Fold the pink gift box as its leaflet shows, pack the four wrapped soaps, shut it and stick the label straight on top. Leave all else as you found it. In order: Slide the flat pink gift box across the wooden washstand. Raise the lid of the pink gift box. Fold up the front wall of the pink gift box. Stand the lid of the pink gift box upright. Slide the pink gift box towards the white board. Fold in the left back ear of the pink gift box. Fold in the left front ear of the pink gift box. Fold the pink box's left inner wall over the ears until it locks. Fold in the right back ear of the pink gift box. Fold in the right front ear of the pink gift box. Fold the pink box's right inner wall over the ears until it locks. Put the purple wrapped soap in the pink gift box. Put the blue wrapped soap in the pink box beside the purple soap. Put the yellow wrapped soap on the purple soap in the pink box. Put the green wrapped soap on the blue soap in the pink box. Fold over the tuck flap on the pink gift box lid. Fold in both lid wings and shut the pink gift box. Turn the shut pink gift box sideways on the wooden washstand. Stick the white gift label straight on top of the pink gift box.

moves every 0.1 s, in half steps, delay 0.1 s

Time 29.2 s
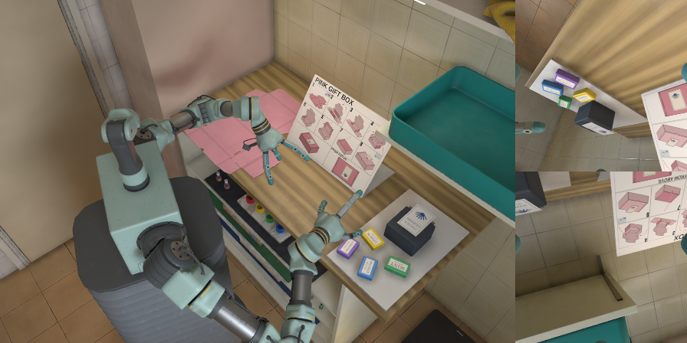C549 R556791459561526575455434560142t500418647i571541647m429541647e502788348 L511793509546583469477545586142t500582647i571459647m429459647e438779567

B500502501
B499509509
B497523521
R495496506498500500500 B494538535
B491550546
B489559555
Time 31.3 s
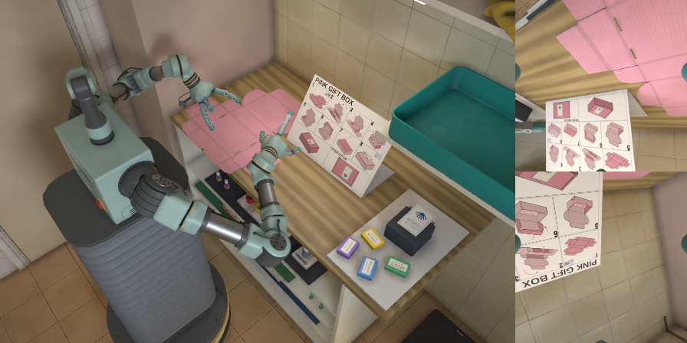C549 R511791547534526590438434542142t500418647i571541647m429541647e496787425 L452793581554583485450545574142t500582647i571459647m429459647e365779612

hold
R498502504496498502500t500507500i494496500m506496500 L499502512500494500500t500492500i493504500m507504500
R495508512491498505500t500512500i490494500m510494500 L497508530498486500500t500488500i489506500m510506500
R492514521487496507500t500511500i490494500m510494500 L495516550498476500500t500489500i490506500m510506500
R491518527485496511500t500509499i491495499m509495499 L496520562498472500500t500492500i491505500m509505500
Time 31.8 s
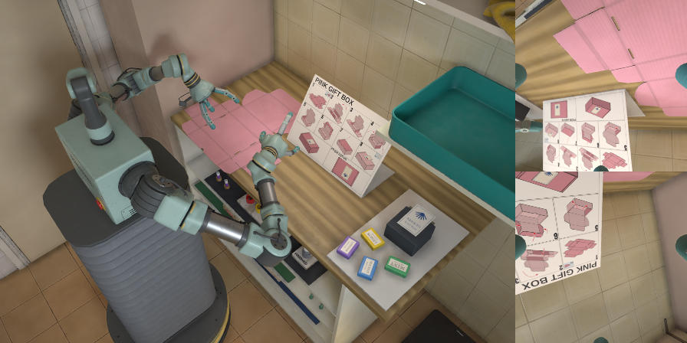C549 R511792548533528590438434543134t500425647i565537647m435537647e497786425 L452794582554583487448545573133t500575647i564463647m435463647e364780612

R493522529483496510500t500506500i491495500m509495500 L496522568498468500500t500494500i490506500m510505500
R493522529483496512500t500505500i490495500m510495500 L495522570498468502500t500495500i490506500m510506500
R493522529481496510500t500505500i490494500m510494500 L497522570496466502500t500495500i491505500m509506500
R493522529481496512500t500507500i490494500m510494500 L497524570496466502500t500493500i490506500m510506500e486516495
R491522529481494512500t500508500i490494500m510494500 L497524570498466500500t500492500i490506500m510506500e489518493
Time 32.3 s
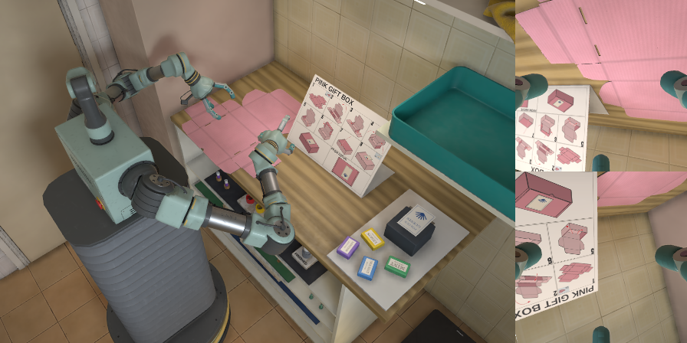C549 R509797554528541587442435549104t500437647i550529647m450529647e500783433 L452799597555583497433546558103t500564647i550471647m450471647e358781612

R491522529483494512500t500508500i490494500m510494500 L495524570498468500500t500492500i490506500m510506500e491518493
R491522529483494510500t500508500i490494500m510494500 L497522570498468500500t500492500i490506500m510506500
R493524529481496510500t500509500i496498500m504498500 L497522570498468500500t500491500i496502500m505502500
R493522529481496510500t500509500i495497500m505497500 L497522570498466502500t500491500i495503500m505502500
R493522529481496512500t500511500 L497524570498466502500t500489500m504502500
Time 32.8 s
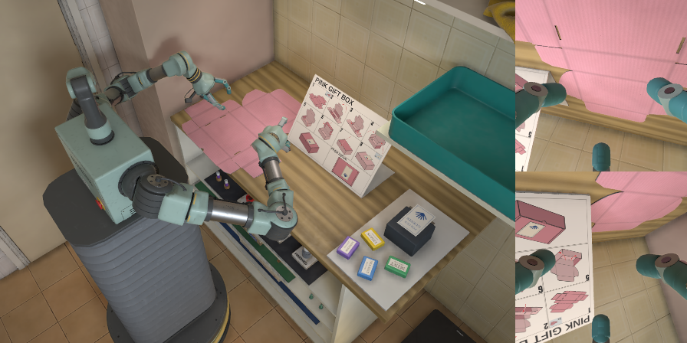C549 R508803561521555581445438556074t500449647i537521647m463521647e502778443 L451804612554584508421547539074t500551647i536479647m463479647e356784611

R493522529483494512500t500502499i496498499m504498499 L497522570498466502500t500498499i496502499m504502499
R493522529483496512500t500509498i486492496m514492496 L498522568498468500500t500491498i486508496m514508496
R493524529483494510500t500502500i499499500m501499500 L498522568498468500500t500498500i499501500m501501500
R491522529481496510500t500510499i490494498m510494498 L498522568498468500500t500490499i491505498m509506498
R493522529481496510500t500501501i506503502m494503502 L500522568498466500500t500499501i506497502m494497502
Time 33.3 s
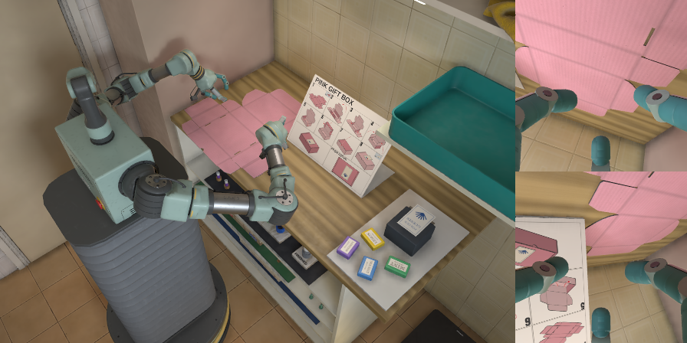C549 R506809567513567573448441562052t500461646i527515645m473516645e503774453 L451810628550584519414547518052t500539646i527484645m473484645e356785610

R491522529481496512500i505503501m495503501 L500522568498466500500i505497501m495497501
R493524529483494512500 L499522570498466502500
R493524529483494512500 L499522570498466502500
R493524529483496510500 L500522568498468502500
R493522529481496510500 L498522568498468500500
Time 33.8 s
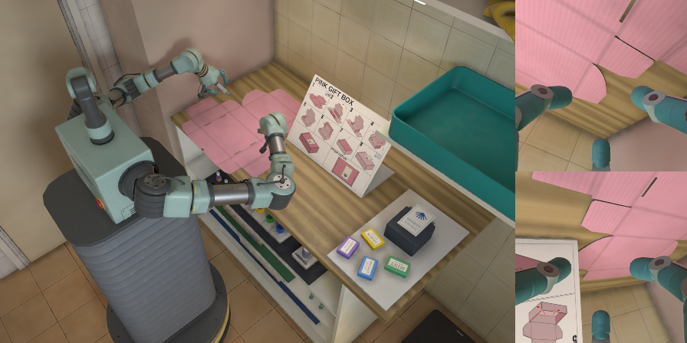C549 R505815574504577564451446568059t500462647i532518646m468518646e502771465 L450815644543585529412546495059t500538647i532481647m468481647e360786610

R493522529481496510500 L498522568498468500500
R493522529483496510500 L498520568498466500500
R494520526485496511500 L500518558498470500500
R494516520487496509500 L500514546500476502500
R497508510 L499506528500486500500
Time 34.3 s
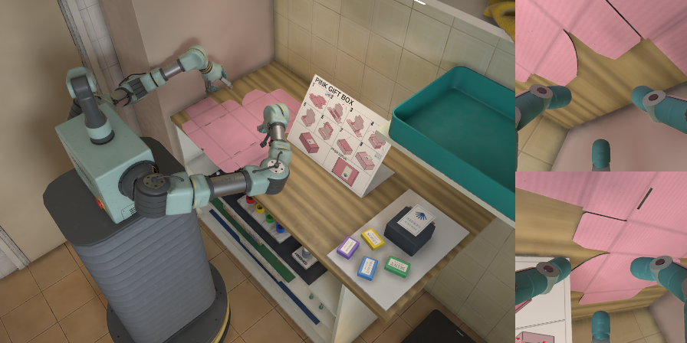C549 R503821580496585553452452574059t500462647i533519646m467519646e498769478 L450821659535586536415546473059t500538647i533481647m468481647e366785609

R498502502
hold
hold
hold
hold
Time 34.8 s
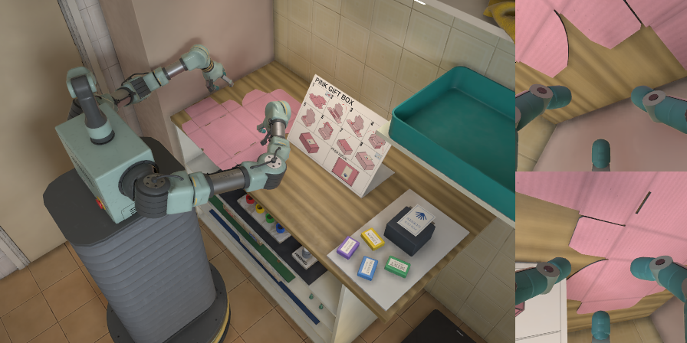C549 R503822582493586550453453575059t500462647i533519646m467519646e496769482 L450822663533586538417546468059t500538647i533481647m468481647e369785609

hold
L500496496
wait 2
R498506498 L502506496
R500520498 L502518496
R500536498 L502534498
R500544498 L502544498
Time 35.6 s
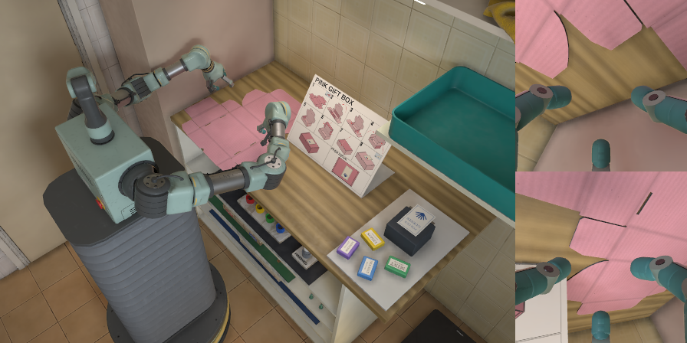C549 R503824582494586550452453575059t500462647i533519646m467519646e496770482 L450824663533586538417546468059t500538647i533481647m468481647e369785608

R500548498 L504548498
R500550498500502500500 L504550498
R500550496 L502550498
R498550496 L500550498
R496544496 L498542496
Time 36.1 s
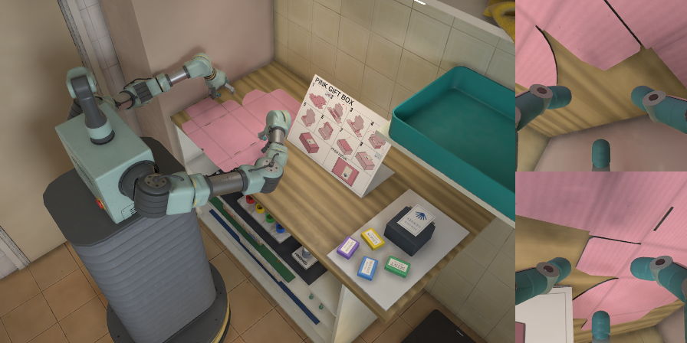C549 R503834582494587550453453575059t500462647i533519646m467519646e493776483 L451834664533587538417546468059t500538647i533481647m468481647e370789606

R496536496 L498534496500502500500
R496520496 L496520496
hold
hold
Rt500495501 Lt500504501
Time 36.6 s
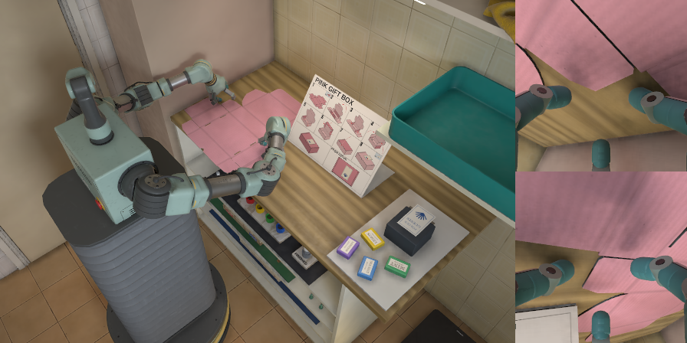C549 R503840582494586550453454575057t500466645i533519646m467519646e492779484 L451841663533586538417546469057t500535646i533481647m468481647e371791605

Rt500494502
Rt500493502 L500502496t500505501
R495500493 L497496490500498500500t500506501
R493494487500498502500t500492502 L492490483
R486494481t500492502 L484490478t500506501
R480496476t500492502 L478492478t500506501
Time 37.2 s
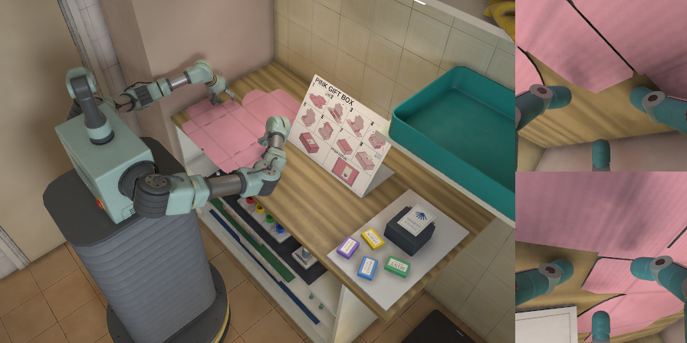C549 R503840581494587549453454575058t500464646i533519646m467519646e492779484 L450840662532587538416545468059t500537646i533481647m468481647e370791605

R472498473t500493502 L472494475t500504501
R469500471 L464496473
R457500464 L455496466500498500500t500502501
R450502457500498500500e514504459 L448498457
R442502452e514504457 L442498452t500501501
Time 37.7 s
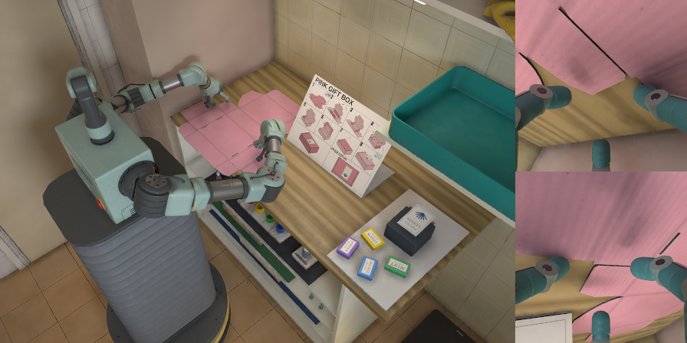C549 R498839577494587550452454575061t500460647i533519646m467519646e495780478 L445840658532587538417545468061t500540647i533481647m468481647e362794605

R440502450e514502457 L440498450500498500500t500501500
R440502450t500497500e510508459 L440498450t500501500
R442502452 L442498450
R450502457500498502500t500498500 L450496457t500501500
R459500464 L459496464
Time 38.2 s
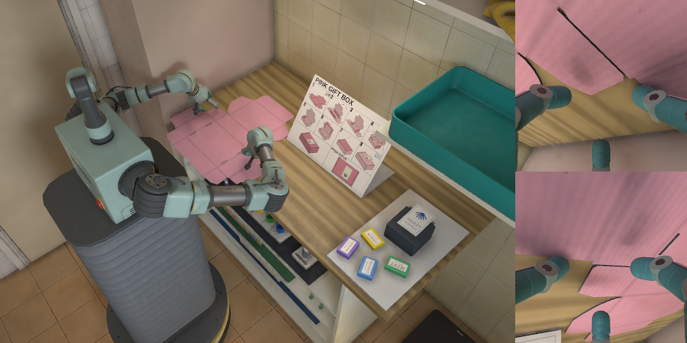C549 R485839567494587550451454574061t500460647i533519646m467519646e498780468 L431840647532587539417545467060t500539647i533481647m468481647e346796605

R474498475 L474494477
R487494485t500499500 L489490489
R495482491 L494478495e502500500
R495468493 L496466496t500499500
R493456493t500501500 L495456491
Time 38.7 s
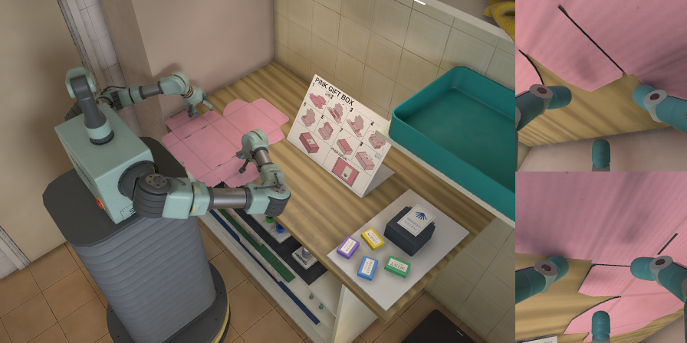C549 R481838563493587549451454574061t500460647i533519646m467519646e499781465 L427838643532587539417545467060t500539647i533481647m468481647e340795604

R491454493t500502499 L493456491
R495466493 L495468493
Rt500502500 L496482498
hold
L500496498
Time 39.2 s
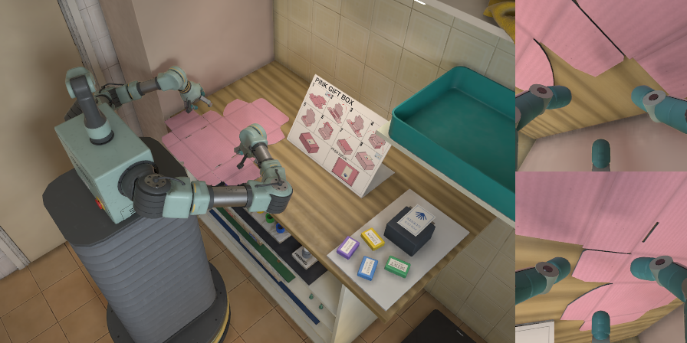C549 R480832562493587549451454574060t500462647i533519646m467519646e500776464 L426832642532587538417545467060t500538647i533481647m468481647e339793606

hold
R500498498502500500500 L499496492t500502500i502498500m497499500
R504496502506500503500 L496498474502508502500
R511496507512500505500 L493498449503516506500i502499500m498499500
R521494514517498508500 L489500421507528511500
R526496519521498510500 L490500399509536513500
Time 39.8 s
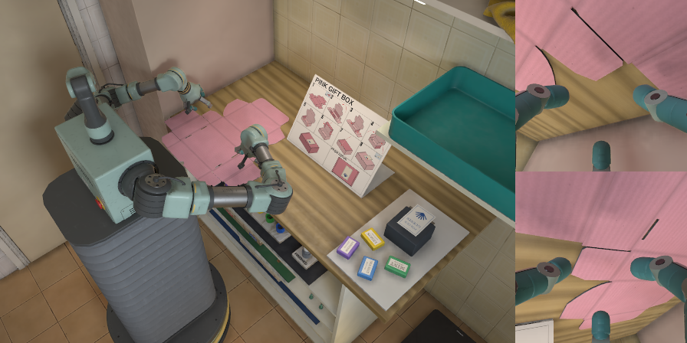C549 R481832563492585552452451573059t500462647i533519646m467519646e500777464 L425832639532587538416544470064t500540647i534480647m465480647e338793606

R530494523525498510500 L487502386509542513500
R530494525527498511500 L487502382509542515500
R530494525527498511500 L487502384507542515500
R530494523527498511500 L487502382507542515500
R530494523525498510500 L487502382507544515500
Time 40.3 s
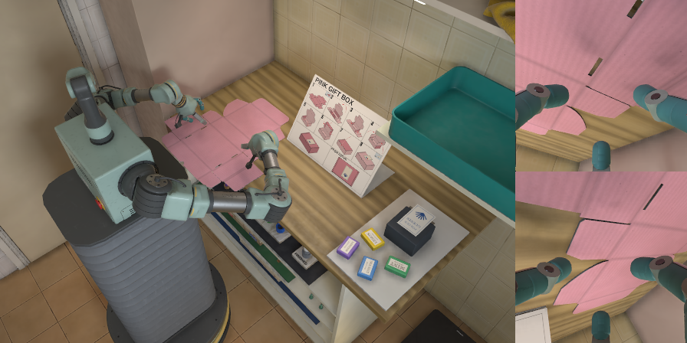C549 R487831569484574565455436562059t500462647i533519646m467519646e499782460 L423833617534588534407537498064t500540647i535480647m465480647e335794605

R530494523525498510500 L487502384509544515500
R528494525525498512500 L486502390509542515500
R528496525527498513500 L488506398509540515500
R528496525527498511500 L490524413507532513500
R528496523527500511500 L493542431503524508500
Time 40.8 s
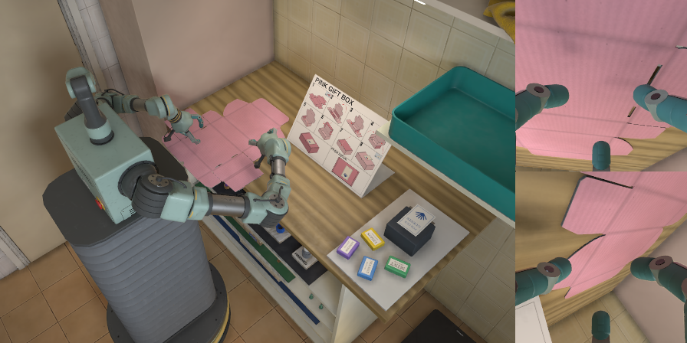C549 R493830575477559577461422548059t500462647i533519646m467519646e496789460 L421834593534590529408526529064t500540647i535480647m465480647e338797603

R524496520525500510500 L496542457501512506500
R520498518525498510500 L498530480
R518502520523498508500 L501518494
R518508522521498508500 L500516498
R512518523 L500514500e493514489
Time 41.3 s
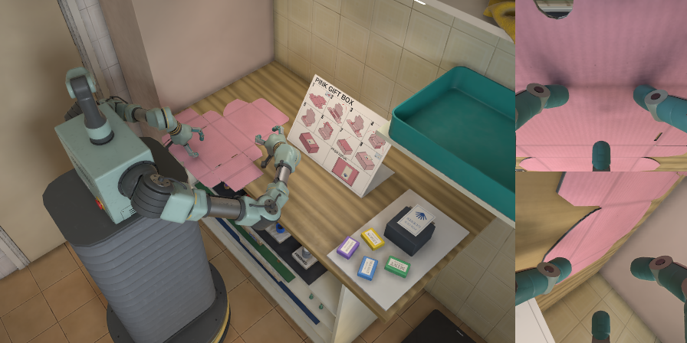C549 R498829580472542586467411532059t500462647i533519646m467519646e490797463 L420841584533591527411521540064t500540647i535480647m465480647e340802599

R504526522508500503500 L500514500
R492522523
R481512526 Lt500501500
R473502534
R466500539 L498498498i501500500
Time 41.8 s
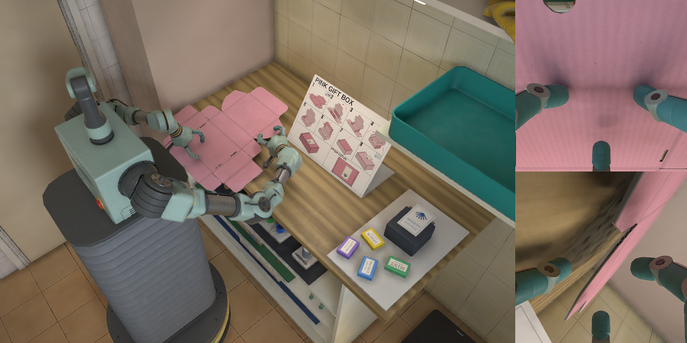C549 R499833586470535589469409526059t500462647i533519646m467519646e484801471 L420844584533591526410521539064t500540647i535480647m465480647e339804598

R466498541
R471500533 L500496498
R482498520 L504476500
L513456507500500498500
L536448526502500496500
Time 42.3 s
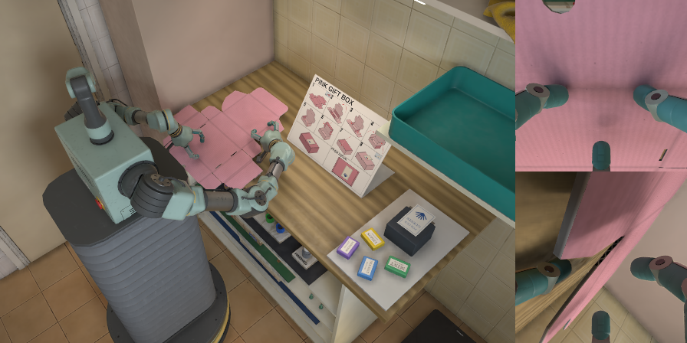C549 R492834594470536589469409526059t500462647i533519646m467519646e481801478 L420843584532591526410521539064t500540647i535480646m465480647e339804598

L558458544505500494500
L571484553509500491500
L569508551509500487500
L545526532
L523530516
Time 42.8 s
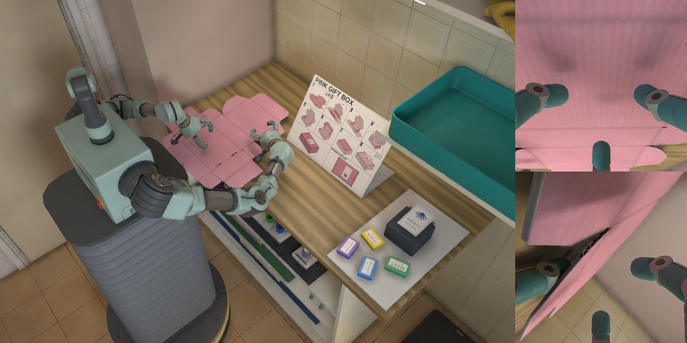C549 R492834594470536589469409526059t500462647i533519646m467519646e481801478 L432837593537588530411523540065t500541647i535480646m465480647e346802600

Rt500500499 L504528502
R496494496 L498524498502500498500
R490488495508498499500 L498520496502500498500
R482482494516494496500 L498518496502500496500i500501500
R471474493527488491500 L499516494503500492500
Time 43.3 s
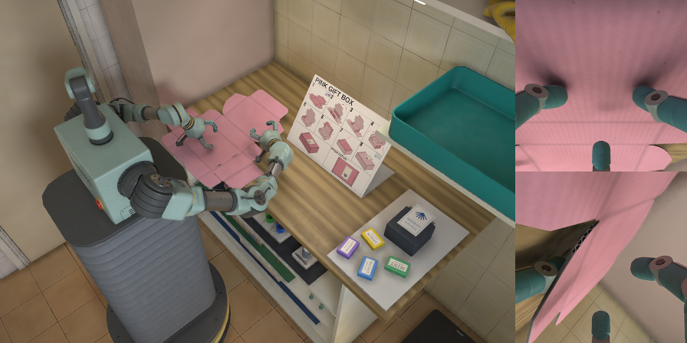C549 R492833594470535589469408525061t500460646i533519646m467519646e481801478 L434841595539586532412525541064t500539646i535479646m465480647e346804598

R458468494530482483500t500503500 L499514494505500490500i501502501
R450462493528476477500t500504500 L497514494505500488500t500503501
R446460493525472472500t500506500 L497514494505500488500
R449464489521470470500t500507499e502500500 L497516494505500488500t500503502
R451468487519470468500t500508499 L497518494505500488500i503502502
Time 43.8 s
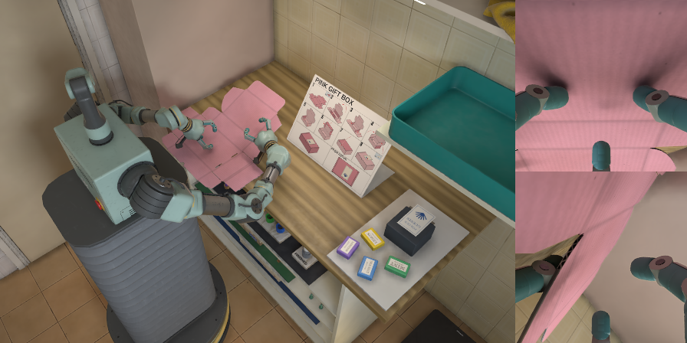C549 R485827592462522590456410503062t500458647i533519646m467519646e477806475 L434841595544582536414527542063t500539646i534479646m465480647e344805597

R455472486518474464500 L497518494505500488500
R457474484518478462500t500507499 L497516494505500488500
R460478482520480460500t500507499 L497516494505502488500t500504502i504502501
R462482480520482460500 L497516494505502486500
R464486478522482460500 L497516494505500486500i505502501
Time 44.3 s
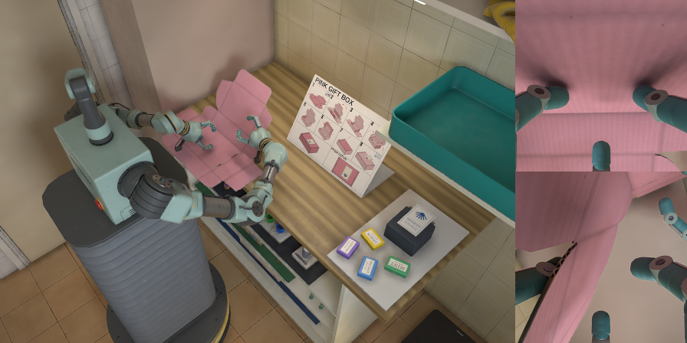C549 R476822588453522585435426483060t500462647i533519646m467519646e478807472 L434841595549577541416530544063t500539646i533479647m465480647e340807595

R468488479522482460500 L499516494505500488500i505503501
R470492479524482460500 L499516494503500488500t500505501
R472496479524482462500 L499516494503502488500i506503500
R472498477526484462500t500504499 L496516496503502488500t500505501
R472500477526484462500 L496516496505502488500
